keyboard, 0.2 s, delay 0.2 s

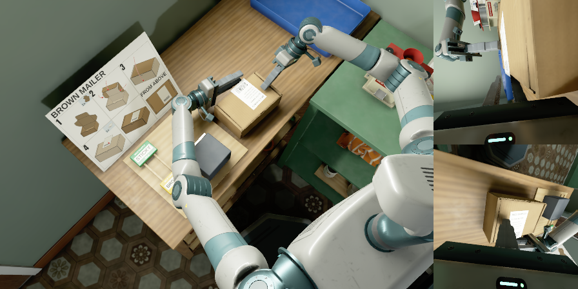R 190 1125 668, -46 83 -30, -55 -54 -64, 0. L 92 1134 711, 80 15 58, -11 99 -11, 26. Base. Camera 2069, 1 93 36, 100 -1 0

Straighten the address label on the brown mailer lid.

L> d1 s1
